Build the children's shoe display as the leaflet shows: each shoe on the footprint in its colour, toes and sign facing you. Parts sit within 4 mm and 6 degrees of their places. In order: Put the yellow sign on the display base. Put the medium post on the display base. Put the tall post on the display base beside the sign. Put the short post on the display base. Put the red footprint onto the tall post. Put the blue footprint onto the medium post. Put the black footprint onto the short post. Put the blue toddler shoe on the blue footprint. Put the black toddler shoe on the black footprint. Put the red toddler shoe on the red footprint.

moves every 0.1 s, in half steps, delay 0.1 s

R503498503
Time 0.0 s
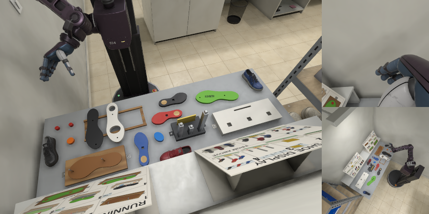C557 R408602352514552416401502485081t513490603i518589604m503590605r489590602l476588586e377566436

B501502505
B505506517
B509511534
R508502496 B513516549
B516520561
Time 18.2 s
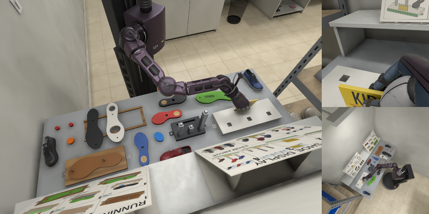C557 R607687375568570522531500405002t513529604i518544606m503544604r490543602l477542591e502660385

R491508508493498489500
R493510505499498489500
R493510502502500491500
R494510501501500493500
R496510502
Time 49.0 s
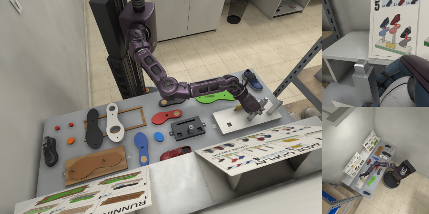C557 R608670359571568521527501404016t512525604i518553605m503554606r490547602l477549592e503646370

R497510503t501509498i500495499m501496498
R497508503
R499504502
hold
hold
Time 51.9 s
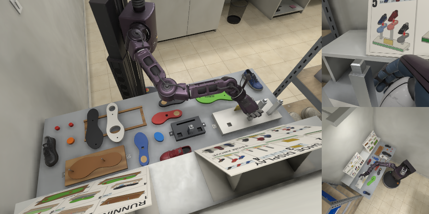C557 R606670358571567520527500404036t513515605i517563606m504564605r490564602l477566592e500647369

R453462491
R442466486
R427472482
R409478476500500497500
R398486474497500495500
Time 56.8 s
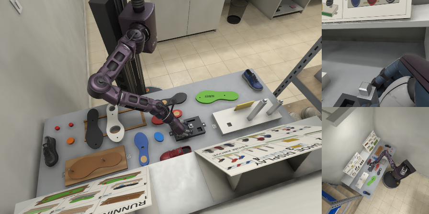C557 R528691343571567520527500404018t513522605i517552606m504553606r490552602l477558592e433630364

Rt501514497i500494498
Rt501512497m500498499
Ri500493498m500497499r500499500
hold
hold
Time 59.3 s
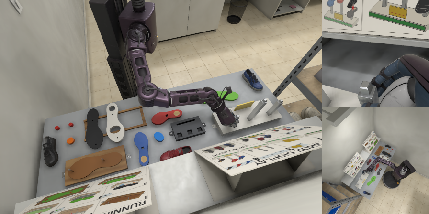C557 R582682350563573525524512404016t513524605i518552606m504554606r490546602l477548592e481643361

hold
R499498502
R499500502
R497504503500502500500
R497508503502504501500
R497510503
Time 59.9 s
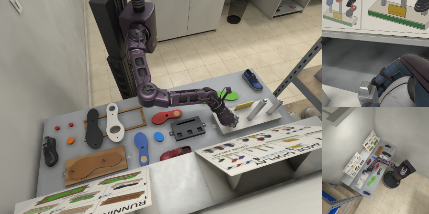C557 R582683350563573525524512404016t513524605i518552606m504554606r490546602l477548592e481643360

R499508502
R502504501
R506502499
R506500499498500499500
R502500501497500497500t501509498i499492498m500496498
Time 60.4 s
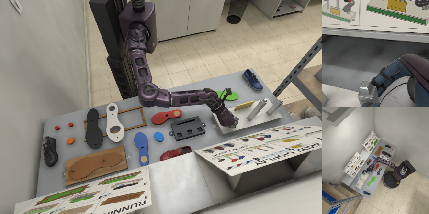C557 R583685350563573525523513403016t513524605i518552606m504554606r490546602l477548592e482644361

R497502503495500493500
R493506505495500491500
R491508505495500491500
R491508505495500491500
R491508508495500491500
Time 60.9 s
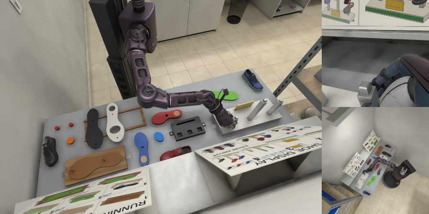C557 R582686350568570521523507403016t513524605i517552606m504553605r490546602l477548592e479646361

R492508507
R492510507498500496500
R496510505
R497512503498500499500
R499510502
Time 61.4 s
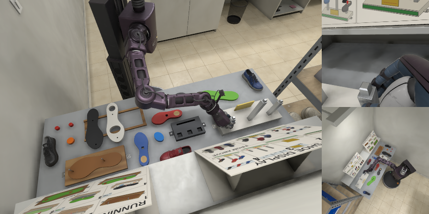C557 R581689351571568520523505403016t512524605i517552606m504553605r490546602l477548592e478647360

R500510503
R500508503
hold
hold
R500498503
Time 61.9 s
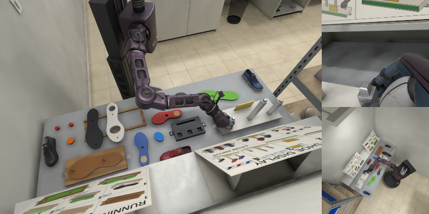C557 R581691351571568520523504403016t513524605i517552606m504553605r490546602l477548592e478648361

hold
hold
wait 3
Rt500506499i500495499m500498500
Rt500501500i500499500m500499500
Rt500498500i500502500m500502500r500502500l500502500
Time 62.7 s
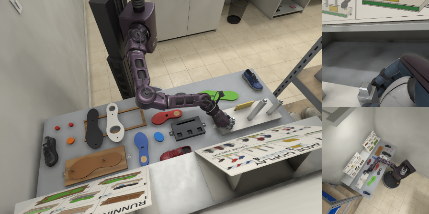C557 R581691351571568520523504403017t512523605i517552606m504553605r490546602l477548592e478648361

R499500502t500496500i500504500m500504500r500504500l500504500
Rt500493499i500511499m500508499r500512500l500510500
Rt500492500i500512499m500510500r500515500l500515500
Rt500495500i500508499m500507500
Rm500503500r500508500l500508499
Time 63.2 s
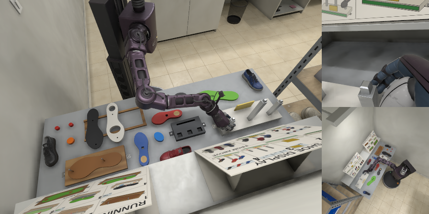C557 R581691351571568520523504403034t512516605i517563606m503562605r490558602l477560592e478648361

Rl500504499
hold
hold
Ri500499500
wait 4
R497498503
hold
hold
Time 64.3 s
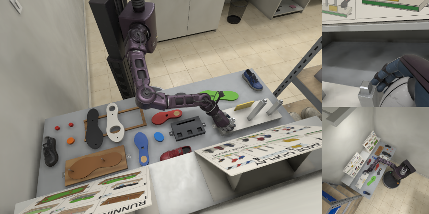C557 R580691351571568520523504403036t512514605i517563605m503564605r490564602l477566591e478648361

hold
R486486499
R471472495t500495500i500506500m500506500r500506500l500505500
R458460492t500488500i500513500m500513500r500513500l500510500
R457458493500496500500
R463466495496486502500r500508500
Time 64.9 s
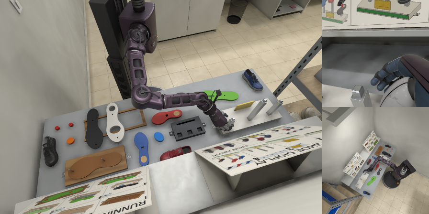C557 R576686350571568520523504403046t512510605i517569606m503569605r490569602l477571592e473645359

R468476498491476505500l500503499
R470486502488468508500
R469488503485464509500
R467488506482464509500
R465488505482464509500
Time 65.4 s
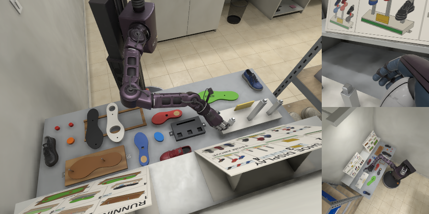C557 R567681349563573528543498410061t512502605i517576605m503576605r490577602l477578591e463639358

R467490506481466511500
R468490505480466509500
R468490508477466510500
R468490508477466510500
R468492508477468510500
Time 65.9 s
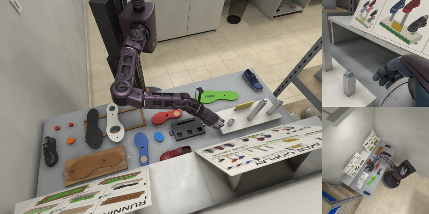C557 R558679350547582531568489427061t512502605i517576605m503576605r490577602l477578590e455635358

R468492508477468510500
R468490508475468508500
R468490508475468508500
R470492509474468510500
R470492509474470510500
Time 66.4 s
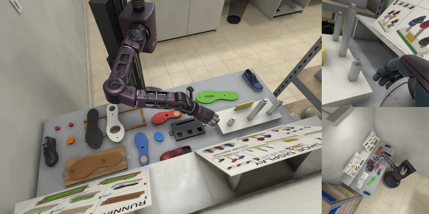C557 R550677352533591524586482452061t512502605i517576605m503576605r490577602l477578590e449632359

R470492509474470507500
R468492508474470507500
R467494509474470507500
R468494508472470509500
R468494511472470509500
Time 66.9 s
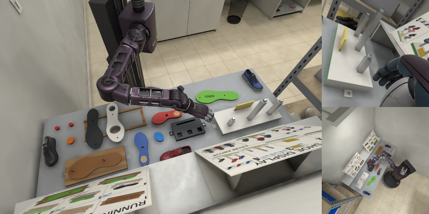C557 R540675353521597508597481483061t512502605i517576605m503576605r490577602l477578590e442629360

R468492511474470507500
R467494509474470507500
R467496509474470507500
R467496509475468506500e475498508
R467496509477468507500
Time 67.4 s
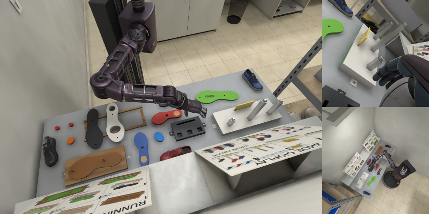C557 R533674354516598491598485510061t512502605i517576605m503576605r490577602l477578590e438626362

R465498508475468506500
R464500510475468506500
R464500512478468505500
R466500511479466504500
R464502510479466504500
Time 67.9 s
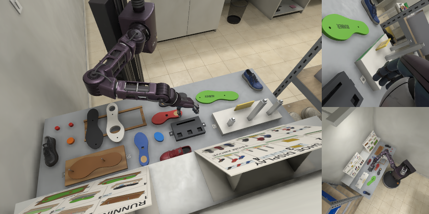C557 R523674356517595474591496542061t512502605i517576605m503576605r490577602l477578590e430624365

R464504510482464503500
R464506512483464502500
R464506512483464502500
R464510512484462500500
R464512512486462502500
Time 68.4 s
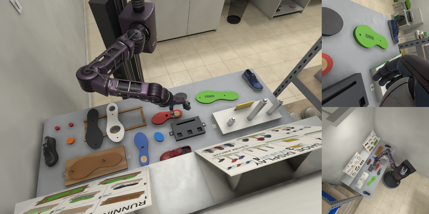C557 R514675358525590465574506567061t512502605i517576605m503576605r490577602l477578590e423623369

R467516512488462498500
R469518513490460500500
R469520513493460497500
R472522513494460495500
R473524514497460495500
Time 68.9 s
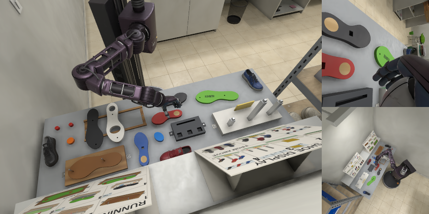C557 R506679360537587467550511586061t512502605i517576605m503576605r490577602l477578590e419625372

R477526515498460496500
R480528515499460494500
R484530513501460493500
R484532513503460493500
R487532513506462492500
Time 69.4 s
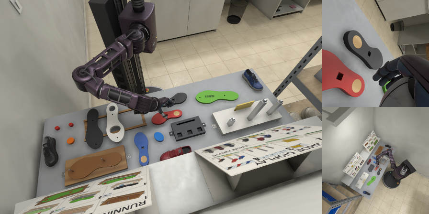C557 R500686364552584483515510598061t512502605i517576605m503576605r490577602l477578590e418629372

R489532514508462491500
R492532514509462489500
R494530513510464490500
R497528510509468492500
R498522509508476493500
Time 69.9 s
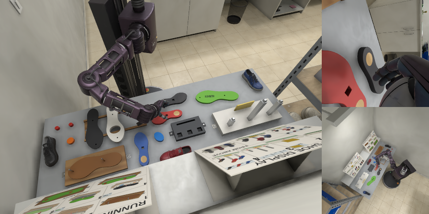C557 R498694368561579508483502599061t512502605i517576605m503576605r490577602l477578590e424633368

R498514506507484495500
R499508504503492497500
R500502503500496500500
R502500501
hold
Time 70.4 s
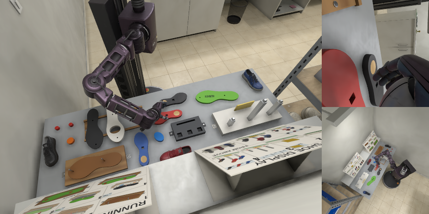C557 R498696369562576518473500596061t512502605i517576605m503576605r490577602l477578590e426634367

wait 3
R502500501
hold
hold
R507512503
R512524504
R515532504
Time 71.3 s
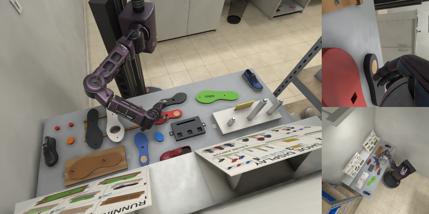C557 R498698370562577517473500596061t512502605i517576605m503576605r490577602l477578590e427634366

R515536504
R512532504497500500500
R509524505
hold
R503504503
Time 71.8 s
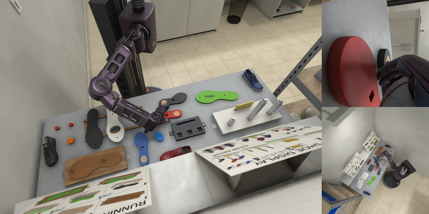C557 R501706370562577517473501596061t512502605i517576605m503576605r490577602l477578590e432634364

hold
Rt500503500i501495500m500495500r500495500l500495501
hold
R502500501m500495500l500495501
Rt500503499i501494500m500495500r500495500l500494500
Ri501494500m500495500r500495500
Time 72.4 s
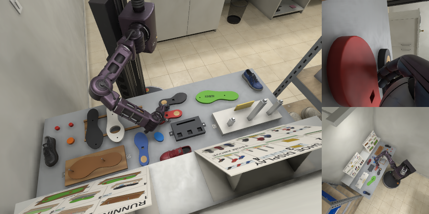C557 R501706370562577517473500596055t512505605i517574605m504571605r490572602l477573592e432635364

Rt500504500i501494500m500495500r500495500l500495500
Rt500505500i501494500m500495500r500495500l500495500
Rt500506500i501494500m500495500r500495500l500495500
Rt500505500m500495500r500495500l500495500
Rt501500500i501495500m500501500r500495500l500495500
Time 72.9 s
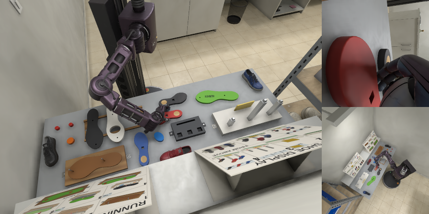C557 R501706370562577517473500596043t512511604i517568605m504565605r490564602l477564592e432635364

Rt500499500i501495500m500501500r500495500l500495500
Rr500494500l500495500
Rr500494500l500495500
Rt500505500i501499500m500499500r500502500l500504500
Rt501510499i501496500m500497499
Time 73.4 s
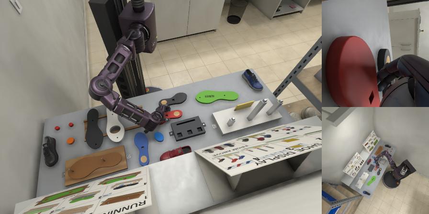C557 R501705370562577517473500596044t512510604i517566605m503565605r490556602l477557592e432635364

Rt501514498i501494499m500496499
hold
Ri500491499m500495499r500499500l499499500
Rt500511499
hold
Rl500499500
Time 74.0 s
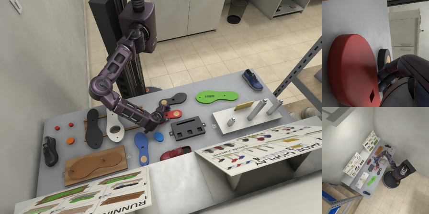C557 R501706370562577517473500596040t513513604i517566605m503565605r490559602l477561592e432635364

R502498501
R502482501
R504462501500502500500t500510499i501493500
R515440497500510500500t500508499i501494500m500497500
R530430491502520501500e482502509
R553422486502530501500t500509499i500494499
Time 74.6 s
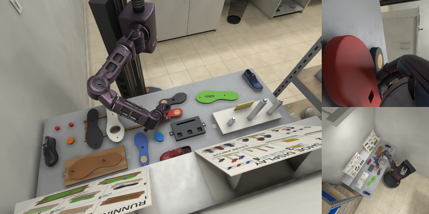C557 R503697369562577514478501597040t512512604i518566606m503564605r490559602l477561592e429634365

R569418484503538503500t500511499i499493499m500496499
R584418485503540503500t500512499
R588422489502540501500t501513498
R593428493500540500500
R595432494500542500500i500492499
